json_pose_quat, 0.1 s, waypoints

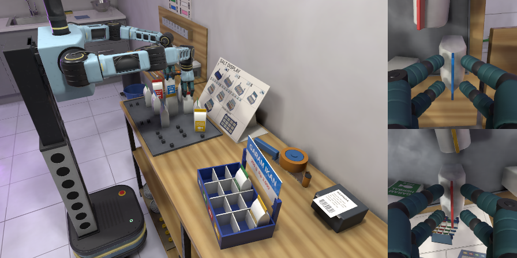R 574 -36 127, 0 1 -100, 22 98 1, 18, tips 18 -17 131, 19 17 131, -19 17 131, -19 -17 132. L 566 209 127, 0 0 -100, 6 100 0, 18, tips 19 17 131, 19 -17 131, -19 -17 131, -19 17 131. Base. Camera 63 -1179 768, 35 74 -57, 90 -44 -1
{"right": {"position": [0.574, -0.036, 0.127], "rotation": [0.000, -0.109, -0.994, -0.003], "gripper": 0.018, "thumb": [0.018, -0.017, 0.131], "index": [0.019, 0.017, 0.131], "middle": [-0.019, 0.017, 0.131], "ring": [-0.019, -0.017, 0.132]}, "left": {"position": [0.566, 0.209, 0.127], "rotation": [0.001, -0.032, -1.000, 0.000], "gripper": 0.018, "thumb": [0.019, 0.017, 0.131], "index": [0.019, -0.017, 0.131], "middle": [-0.019, -0.017, 0.131], "ring": [-0.019, 0.017, 0.131]}, "base": [0.000, 0.000, 0.000]}

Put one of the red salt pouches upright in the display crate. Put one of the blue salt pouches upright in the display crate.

{"right": {"rotation": [-0.001, -0.103, -0.995, 0.003], "gripper": 0.012, "thumb": [0.018, -0.012, 0.131], "index": [0.019, 0.011, 0.131], "middle": [-0.019, 0.012, 0.131], "ring": [-0.019, -0.011, 0.132]}, "left": {"rotation": [0.001, -0.032, -0.999, -0.001], "gripper": 0.013, "thumb": [0.019, 0.012, 0.131], "index": [0.019, -0.012, 0.131], "middle": [-0.019, -0.012, 0.131], "ring": [-0.019, 0.012, 0.131]}}
